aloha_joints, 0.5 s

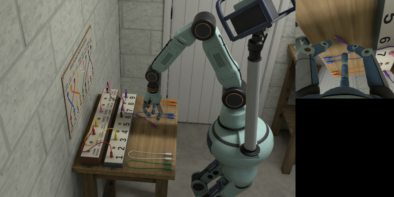R joints 6 15 125 1 32 35, 371 -45 76, 1 -1 -100, 74 -67 1, 34, tips 0 -45 147, 14 7 147, -13 8 147. Torso joints 275. Base. Camera 269 1469 1239, 7 -82 -57, -100 -9 2
[0.112, 0.265, 2.177, 0.020, 0.555, 0.611, 0.24, 0.000, -0.045, 0.147, 0.014, 0.007, 0.147, -0.013, 0.008, 0.147, 0.275, 0.000, 0.000, 0.000]

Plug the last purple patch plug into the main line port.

[0.119, 0.337, 2.200, 0.026, 0.461, 0.625, 0.24, 0.000, -0.045, 0.147, 0.014, 0.007, 0.147, -0.013, 0.008, 0.147, 0.275, 0.000, 0.000, 0.000]
